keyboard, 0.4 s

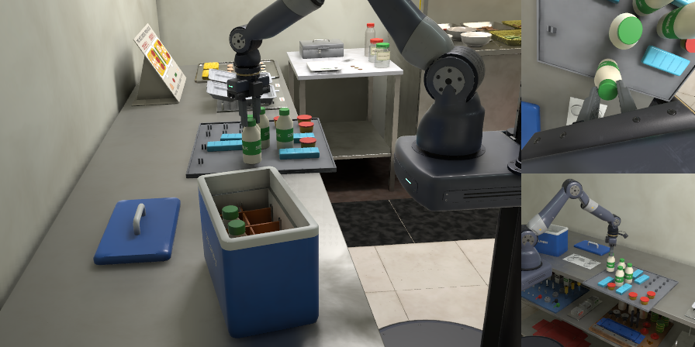R -48 482 1506, 0 100 0, 80 0 59, 30. Base. Camera 629, -2 39 92, 100 4 0

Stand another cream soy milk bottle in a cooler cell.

> r57 s68 q9 x4
